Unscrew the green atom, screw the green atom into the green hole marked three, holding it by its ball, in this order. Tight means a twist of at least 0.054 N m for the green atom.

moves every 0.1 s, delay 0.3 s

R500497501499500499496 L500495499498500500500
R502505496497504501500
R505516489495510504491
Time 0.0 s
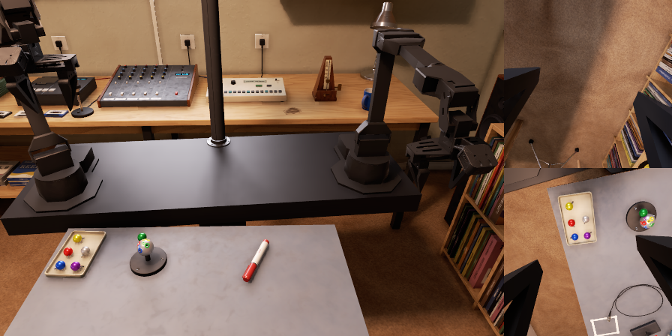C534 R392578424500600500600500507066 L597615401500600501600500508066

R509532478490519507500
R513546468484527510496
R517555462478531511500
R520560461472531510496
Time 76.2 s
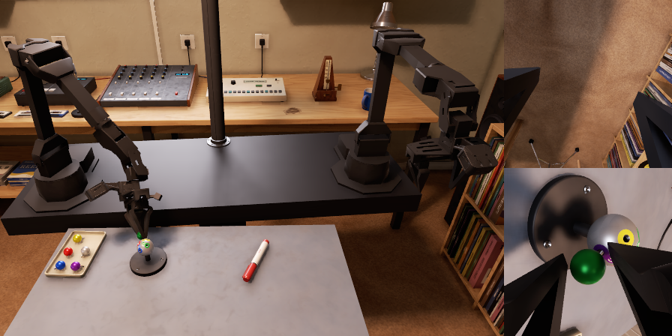C534 R431655407517570431549433444030 L597615401500600501600500508066

R502493499512550448500
R503493499513552447500
R503493499513552446500
R503493499513552446500
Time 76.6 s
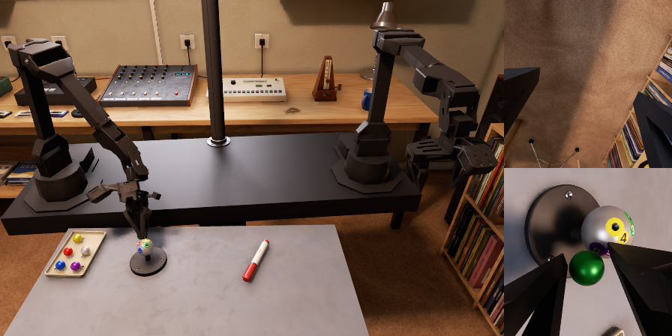C534 R431655407518570431501430429030 L597615401500600501600500508066

R504493499513552446500
R504493499513552446500
R504493499513552446500
R504493499513552446500
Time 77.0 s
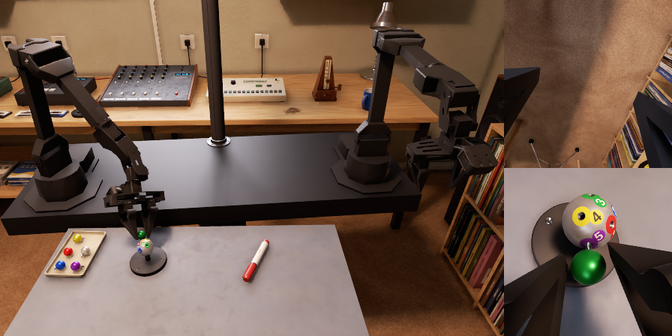C534 R431655407518570431427462443030 L597615401500600501600500508066

R503493499513552446500
R503493499513552446500
R503493498513552446500
R503493498513552446500
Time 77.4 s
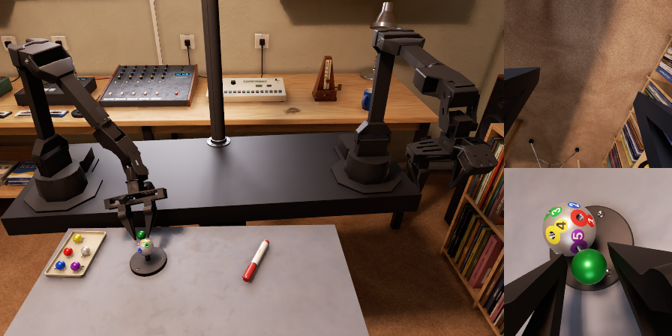C534 R431655407518570431402520496030 L597615401500600501600500508066

R503493498513552446500
R503493498513552446500
R503493498513552446500
R503493498513552446500
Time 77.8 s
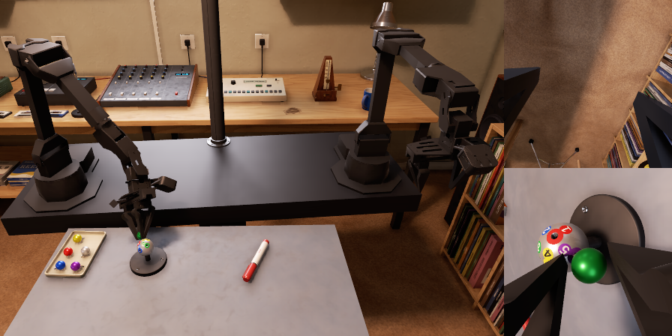C534 R431655407518570431443565551030 L597615401500600501600500508066

R503493498512550449500
R503493498508536462500
R503493498504520478500
hold
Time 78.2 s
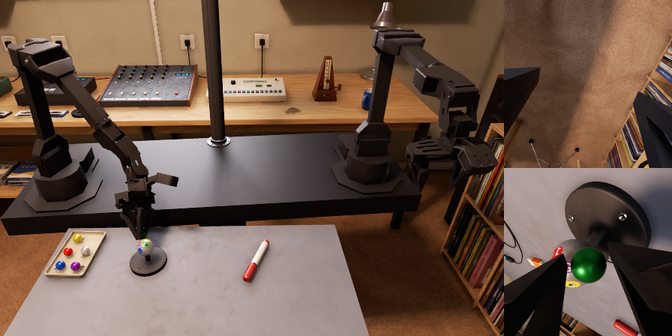C534 R431655406518570431513568572030 L597615401500600501600500508066

hold
R502493499499500498495
R502493499499500498500
R503493499499500498495
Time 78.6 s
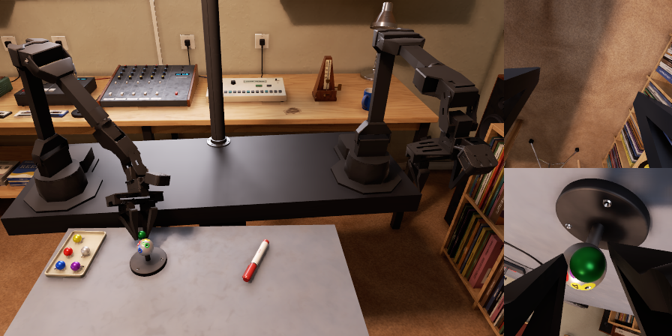C534 R431655406518570431554551567030 L597615401500600501600500508066

hold
R502493499499500498495
hold
R502493498497492507495
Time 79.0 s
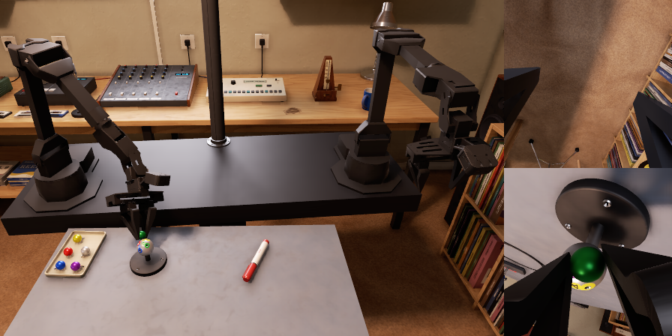C534 R431655406518570431554551567021 L597615401500600501600500508066

R503493498493476522504
R503493497489462537500
R503493497487454545500
R503493497486451547500
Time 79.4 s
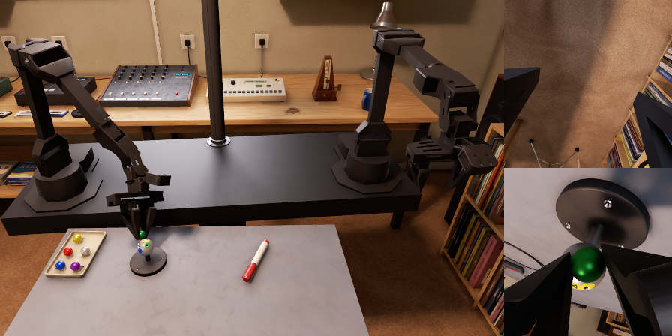C534 R431655406518570431553552567021 L597615401500600501600500508066

R503493497485450548500
R503493497485449548500
R503493497485449549500
R503493497485448550500
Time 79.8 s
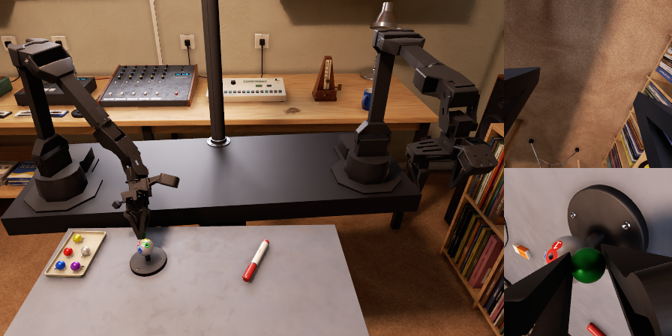C534 R431655407518571431480571568021 L597615401500600501600500508066

R503493497485448550500
R503492497485448549500
R503492497485448549500
R503493497485448549500
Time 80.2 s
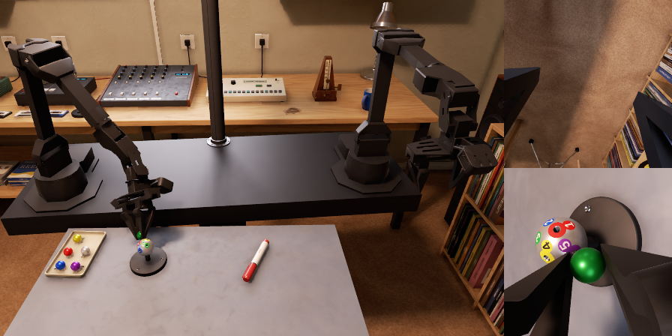C534 R431655407518571432416547527021 L597615401500600501600500508066

R504493497485448549500
R504493497485448549500
R504493498485448549500
R503493498485448550500
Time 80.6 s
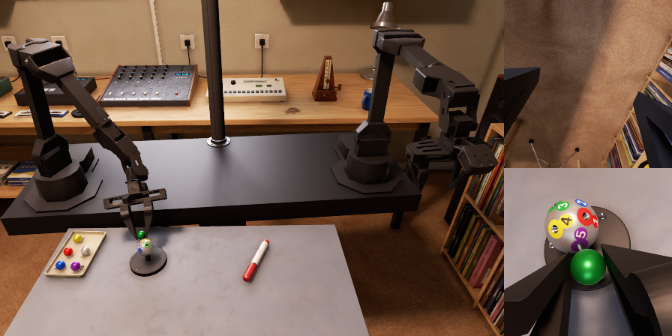C534 R431655407517571431405493469021 L597615401500600501600500508066

R503494498485449549500
R503494498485449550500
R502494497485449550500
R502494497487454544500
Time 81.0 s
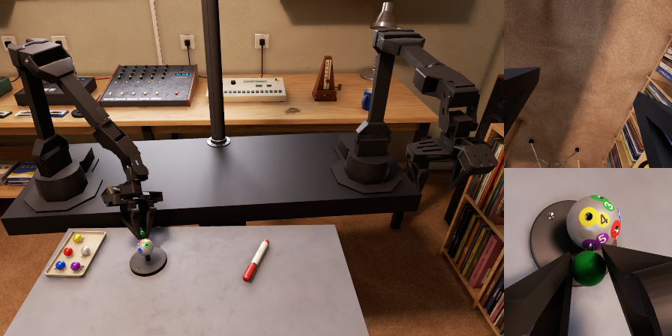C534 R431655407518570431455443431021 L597615401500600501600500508066

R502493496490465533500
R502493496493478520510
R502493496496489510509
hold
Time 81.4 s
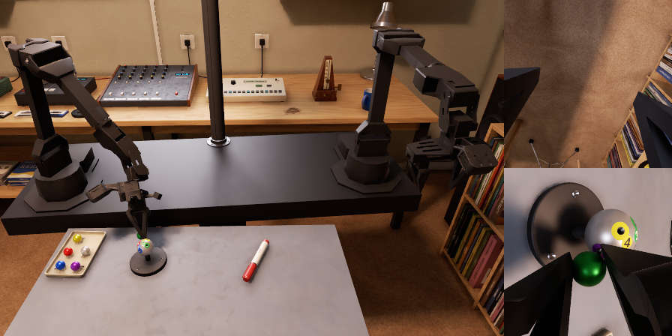C534 R431655407518570431530430436021 L597615401500600501600500508066

hold
R503493497501509489500
R503493497505526472500
R503493497509542457500
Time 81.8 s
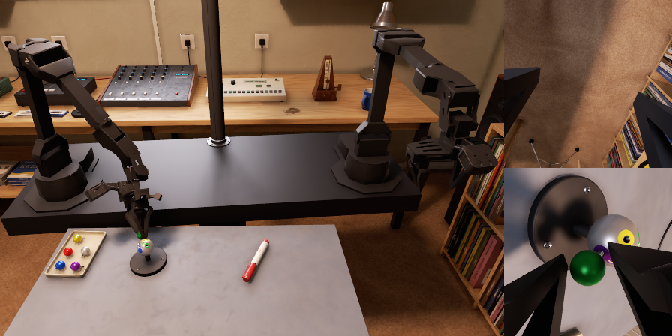C534 R431655407518571431548433444030 L597615401500600501600500508066

R503493497512551448500
R503493497513554445500
R503493497513555444500
R503493497513556443500
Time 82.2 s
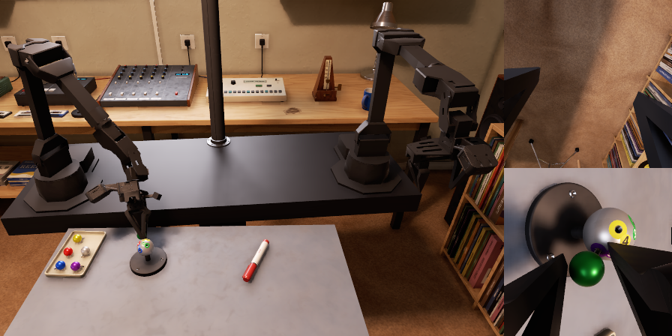C534 R431655406518570431509429430030 L597615401500600501600500508066

R503493497513556443500
R503493498513556443500
R503493498513555444500
R503493498513555444500
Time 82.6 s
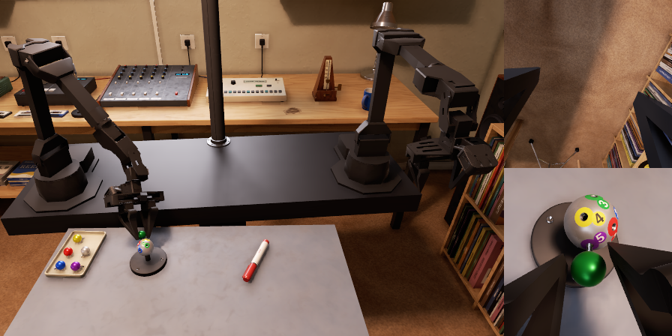C534 R431655406518570431430460441030 L597615401500600501600500508066

R504493498513555444500
R504493498513555443500
R504493497513555443500
R504493497513555443500
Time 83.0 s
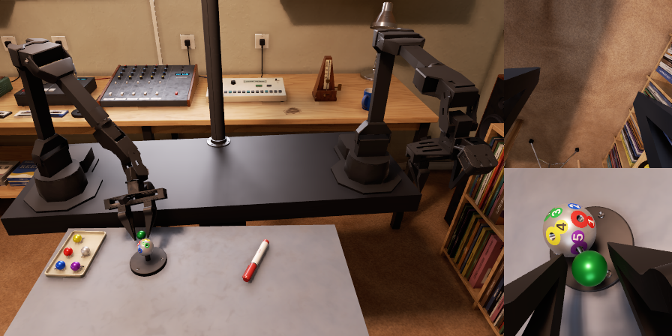C534 R431655406518570431402513488030 L597615401500600501600500508066

R503493498513555444500
R503494498514555444500
R503494498514555443500
R503493498513556443500
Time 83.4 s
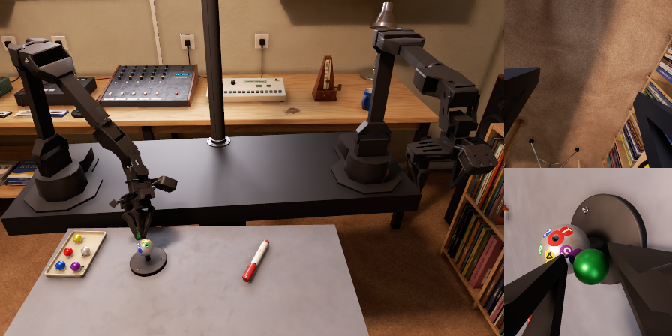C534 R431655406518570431448566554030 L597615401500600501600500508066

R503493498513555443500
R503493498513555444500
R503494498513555443500
R503494498513555443500
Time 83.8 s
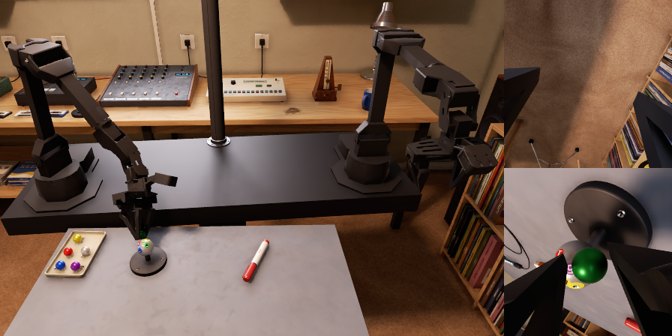C534 R431655406518570431532562571030 L597615401500600501600500508066

R503494498513555443500
R503494499514555444500
R503494499514555444500
R503494499511546453500
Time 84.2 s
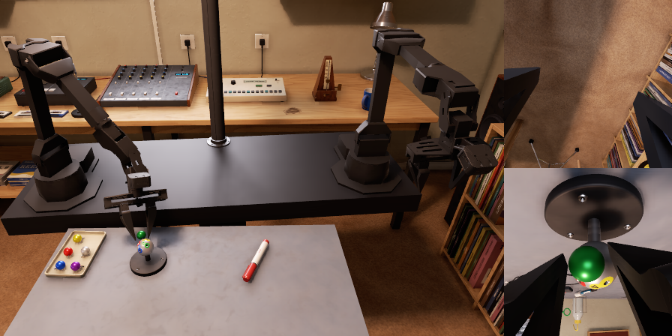C534 R431655406518570431589519542030 L597615401500600501600500508066

R503494499507529469500
hold
R504493499500504494500
hold
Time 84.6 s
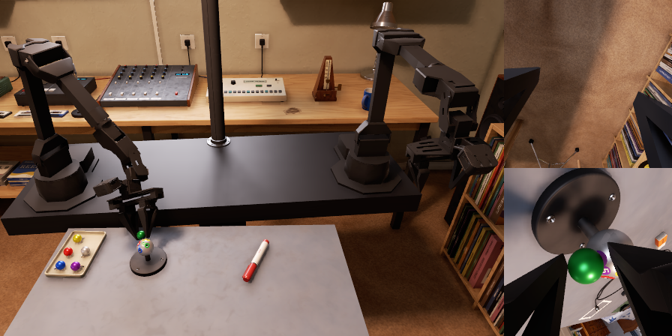C534 R431655406518570431590460483030 L597615401500600501600500508066

hold
R504493499499500498482
hold
R504493498
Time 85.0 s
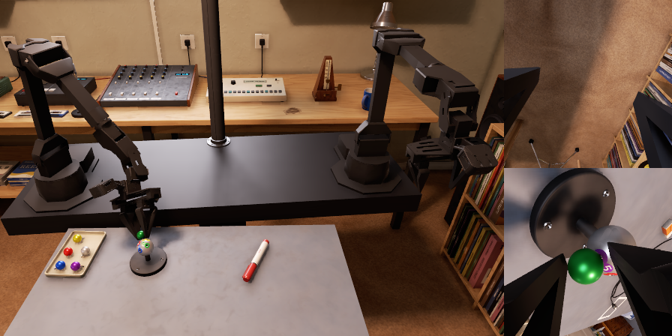C534 R431655406518570431582451471030 L597615401500600501600500508066

hold
R504493498496492506500
R504492498493477520500
R504492498489463534500
R505492498487454543500
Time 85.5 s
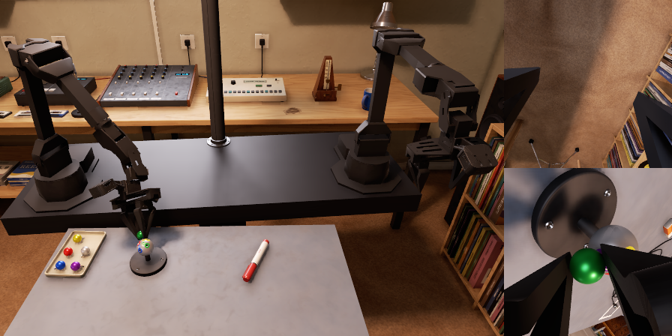C534 R431655406517570431582451471020 L597615401500600501600500508066

R505492498486452546500
R505493498486451546500
R504493498486451546500
R504493498486451547500
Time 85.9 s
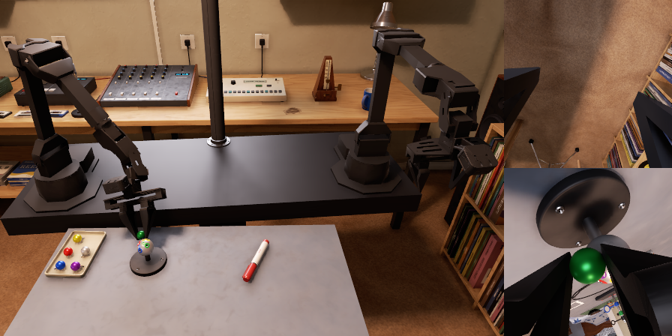C534 R431655406517570431598485510021 L597615401500600501600500508066

R504493498486451547500
R504493498486451547500
R503493497486452547500
R503493497486451547500
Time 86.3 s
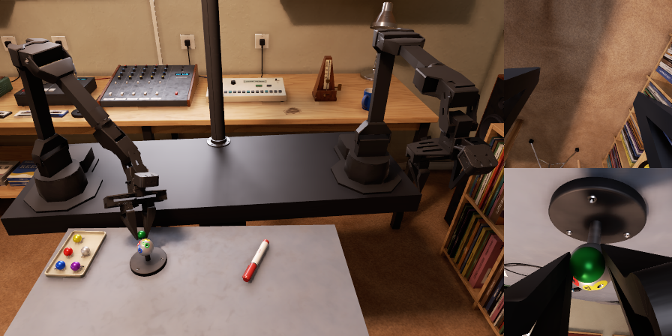C534 R431655406518570431572538558021 L597615401500600501600500508066

R503493497486451547500
R503493497486451547500
R503493496486452547500
R503493496486452547500
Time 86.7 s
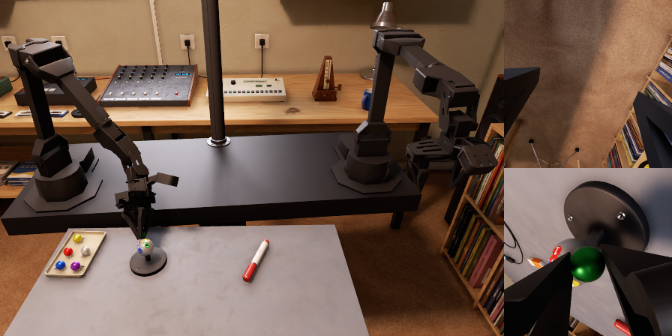C534 R431655407518570431504569572021 L597615401500600501600500508066

R502492496486452546500
R501491496485451546500
R501489497485451546500
R501488497485451546500
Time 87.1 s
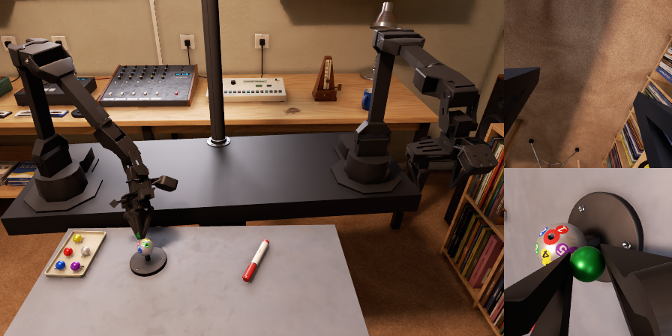C534 R431655407518571432433560545020 L597615401500600501600500508066

R501487498485451546500
R502487499485451546500
R501487501487457540500
R500486503490467530500
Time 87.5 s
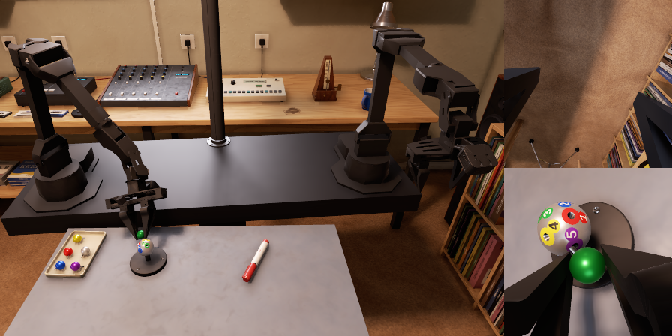C534 R431656407517571432402515491021 L597615401500600501600500508066

R500486505494482514500
R498488505498498499500
R499489504500506491500
R499489502501507491500
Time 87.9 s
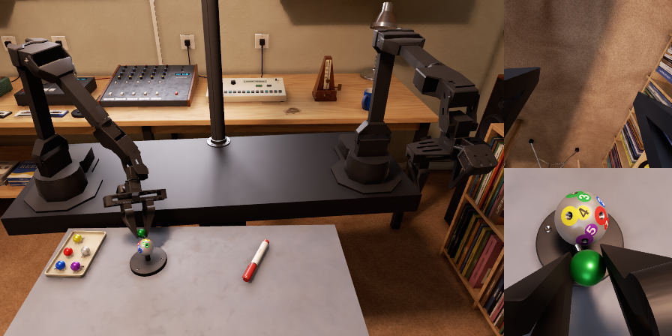C534 R430655407517571431419470449020 L597615401500600501600500508066

R501489501500504494500
R501489500
hold
R501490501
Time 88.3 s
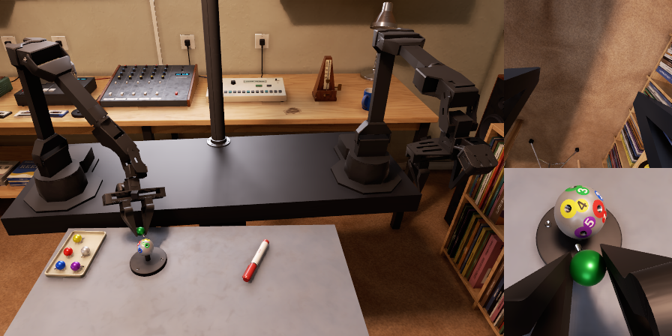C534 R430655409517571431417474452020 L597615401500600501600500508066

R499490504
R503484504499504494500
R513473499499510486500
R524458492499520475500
R536440484499530462500
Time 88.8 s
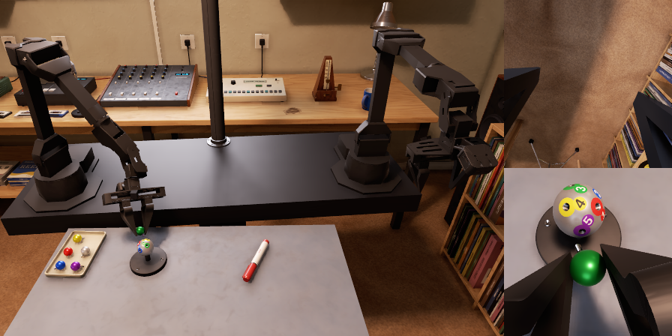C534 R429655409517571432416474452020 L597615401500600501600500508066

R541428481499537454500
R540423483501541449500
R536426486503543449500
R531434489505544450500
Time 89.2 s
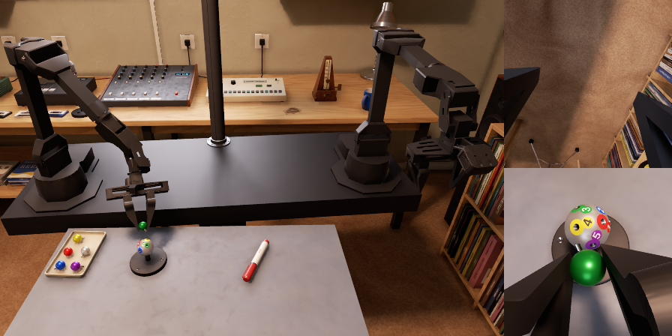C534 R433649408517569429406490468020 L597615401500600501600500508066

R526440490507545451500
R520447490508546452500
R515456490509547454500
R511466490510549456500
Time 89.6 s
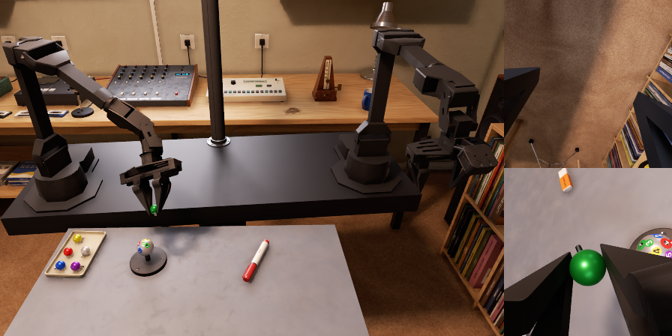C534 R443633404516563424406533508020 L597615401500600501600500508066

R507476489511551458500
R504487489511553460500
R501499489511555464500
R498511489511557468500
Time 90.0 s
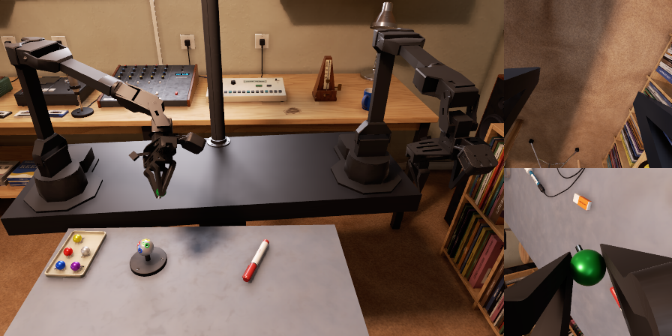C534 R449617401508564424457571555020 L597615401500600501600500508066

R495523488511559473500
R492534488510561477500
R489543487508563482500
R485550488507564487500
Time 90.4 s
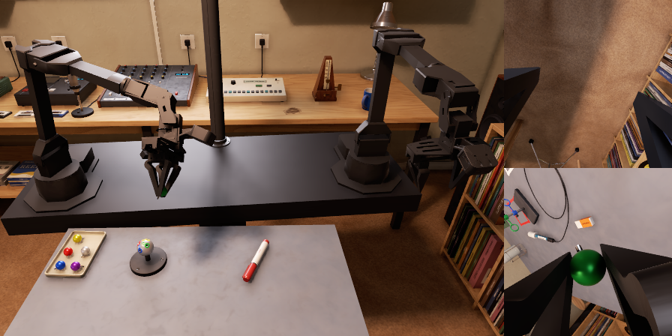C534 R449617398492573432525567570020 L597615401500600501600500508066

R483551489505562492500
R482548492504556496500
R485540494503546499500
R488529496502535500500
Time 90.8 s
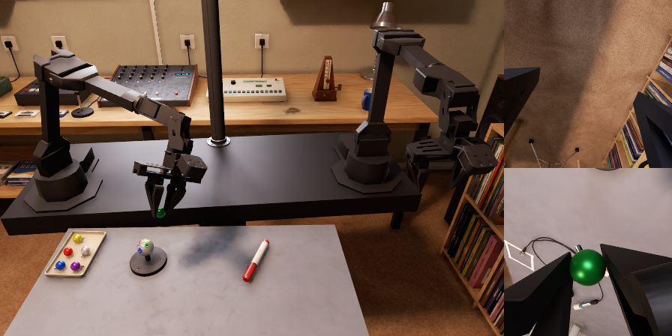C534 R446630395470583453577550539020 L597615401500600501600500508066

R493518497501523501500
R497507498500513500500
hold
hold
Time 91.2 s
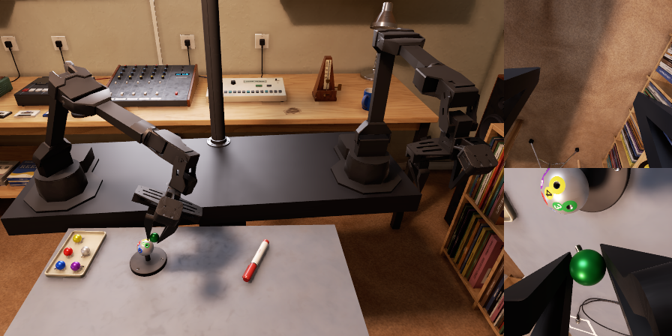C534 R441645394452585478588548495020 L597615401500600501600500508066

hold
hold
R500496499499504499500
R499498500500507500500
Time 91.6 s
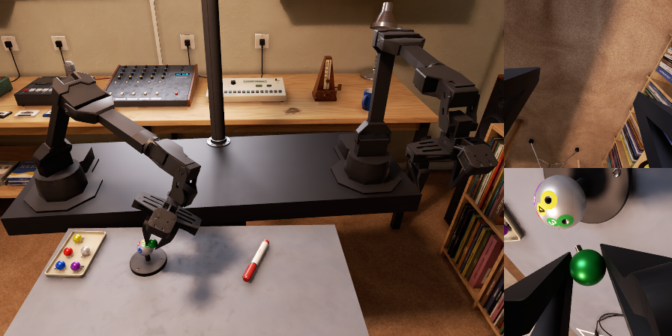C534 R439648394449585484586549486020 L597615401500600501600500508066

R498499502501510500500
R497500502501512500500
R497499503501512500500
R497498502500510500500
R498492502499507498500
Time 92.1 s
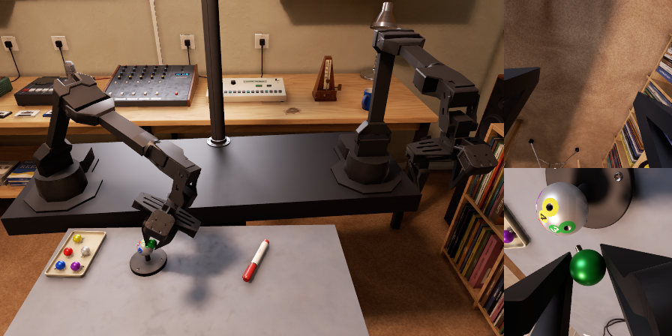C534 R439649395448584488585550481020 L597615401500600501600500508066

R500487500498504496500
R500485500
hold
hold
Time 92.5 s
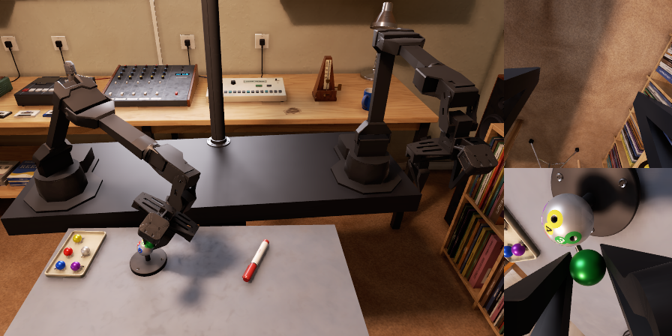C534 R438650396446584494582551473020 L597615401500600501600500508066

hold
R498491498499501499500
R495498498500501502500
R494501500501501503500
R494503501502501503500
R495503502
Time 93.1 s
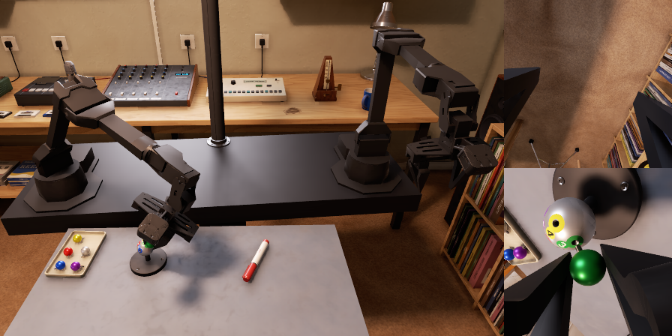C534 R437651397446584495582551473020 L597615401500600501600500508066

hold
hold
R497500502
R498500503
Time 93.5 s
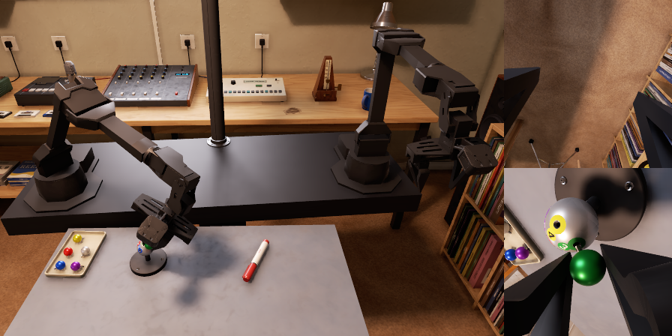C534 R436651397444583496581553473020 L597615401500600501600500508066

hold
R498500503501501501500
R497500503498505501500
R497500502495509502500
R496499502492514502500
R497499501489517502500
R497498501488518501500
R497498501488519501500
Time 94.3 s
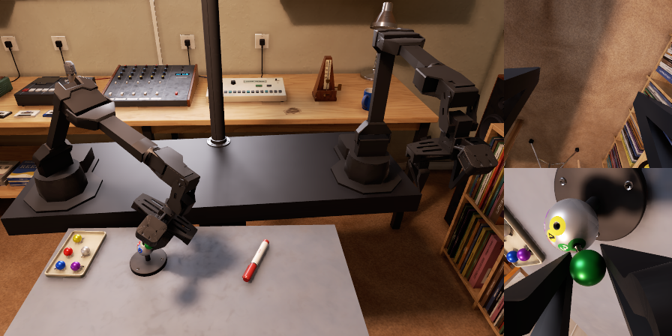C534 R436651397444583497579552469020 L597615401500600501600500508066

R497498501488519501500
R496498502487520501500
R496498502487520501500
R497496501488518501500
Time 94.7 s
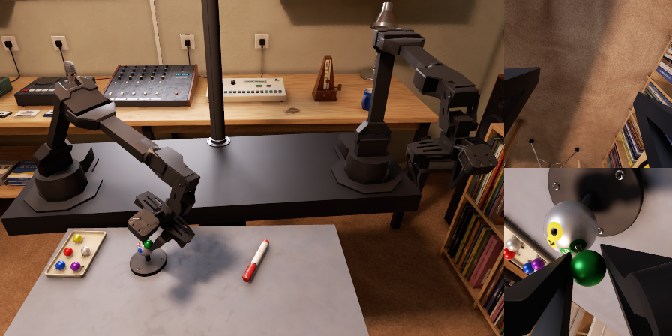C534 R436651397443582497571547448020 L597615401500600501600500508066

R500486498490513498500
R504476496492507494500
R505474495494503494500
hold
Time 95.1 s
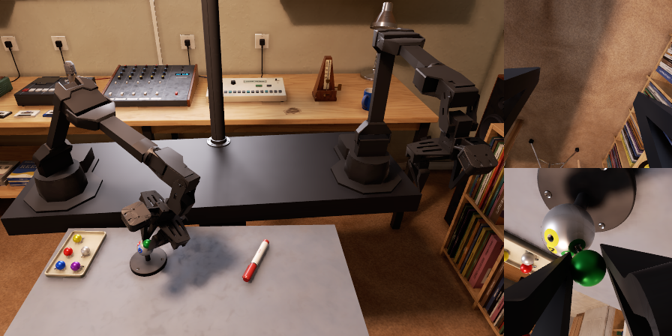C534 R435651397442581497558538428020 L597615401500600501600500508066

R505474495
hold
hold
hold
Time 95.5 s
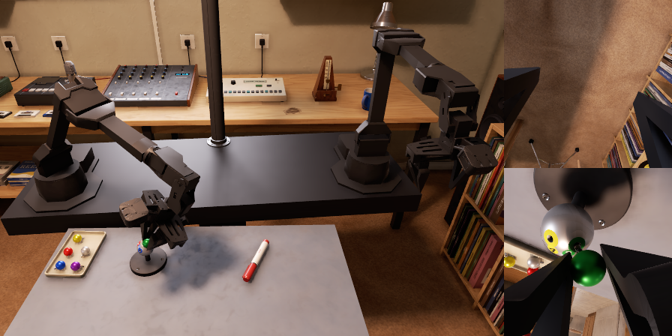C534 R435650397442582497554535423020 L597615401500600501600500508066

R505485497502492501500
R505492498508483506500
R506496498512476510500
R507501499513474512500
R506499499510480510500
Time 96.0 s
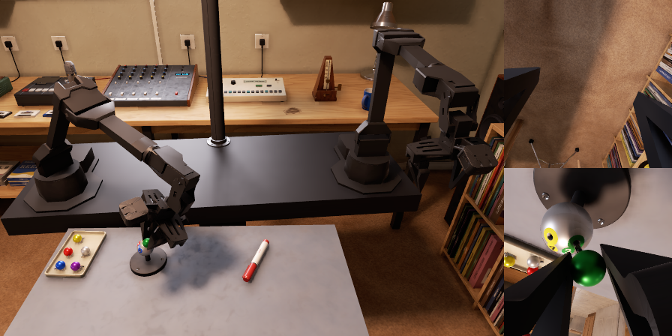C534 R435650397442582496555535424020 L597615401500600501600500508066

R506496499506487506500
R504495499502493503500
hold
hold
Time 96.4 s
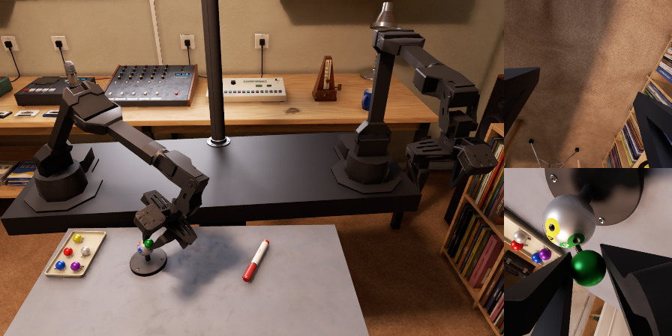C534 R436650397435575492567552446020 L597615401500600501600500508066

R501496499499500500500
R499497499500502500500
R498499500501502501500
R497500501
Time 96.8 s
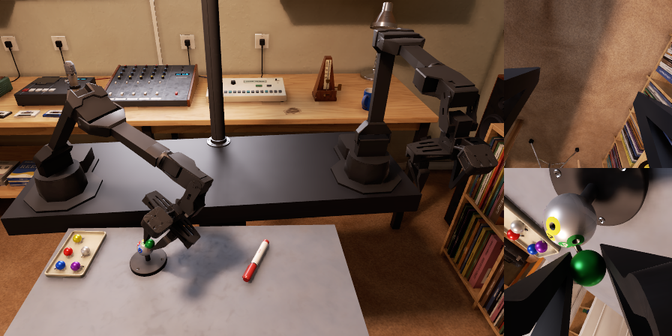C534 R437650397433573490568555452020 L597615401500600501600500508066

hold
R498498500500502500500
hold
hold
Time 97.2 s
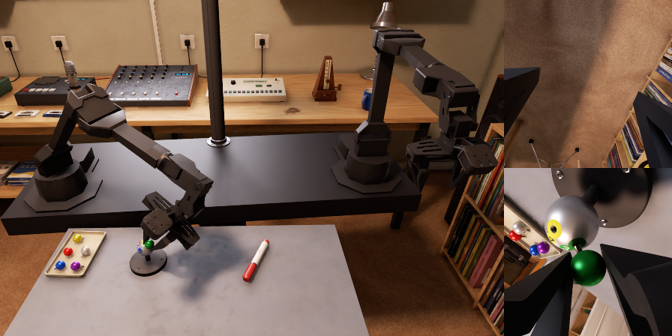C534 R436651397432573491567557452020 L597615401500600501600500508066

R500499499500500500500
R501499499
R501500500
R500500500499500500500
R499499500496503500500
